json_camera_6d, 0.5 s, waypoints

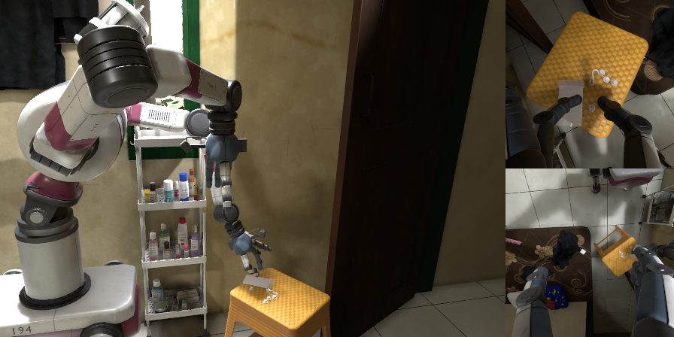R -74 57 948, -3 95 31, -23 -30 93, 126, tips 0 -75 145, 23 74 147, 0 74 147, -23 74 147. L 17 357 1389, 47 87 17, -30 33 -89, 22, tips 0 21 145, 23 -103 129, 0 -19 147, -23 -103 129. Camera 1289, 3 -95 -30
{"right": {"position": [-0.074, 0.057, 0.948], "rotation": [-0.974, 0.044, -0.224, -0.227, -0.304, 0.925], "gripper": 0.126, "thumb": [0.000, -0.075, 0.145], "index": [0.023, 0.074, 0.147], "middle": [0.000, 0.074, 0.147], "ring": [-0.023, 0.074, 0.147]}, "left": {"position": [0.017, 0.357, 1.389], "rotation": [0.832, -0.368, -0.415, -0.300, 0.331, -0.895], "gripper": 0.022, "thumb": [0.000, 0.021, 0.145], "index": [0.023, -0.103, 0.129], "middle": [0.000, -0.019, 0.147], "ring": [-0.023, -0.103, 0.129]}}

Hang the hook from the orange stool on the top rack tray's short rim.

{"right": {"position": [-0.074, 0.057, 0.948], "rotation": [-0.974, 0.043, -0.224, -0.226, -0.303, 0.926], "gripper": 0.126, "thumb": [0.000, -0.075, 0.145], "index": [0.023, 0.074, 0.147], "middle": [0.000, 0.074, 0.147], "ring": [-0.023, 0.074, 0.147]}, "left": {"position": [0.041, 0.395, 1.396], "rotation": [0.789, -0.431, -0.439, -0.299, 0.354, -0.886], "gripper": 0.022, "thumb": [0.000, 0.022, 0.144], "index": [0.023, -0.103, 0.129], "middle": [0.000, -0.019, 0.147], "ring": [-0.023, -0.103, 0.129]}}
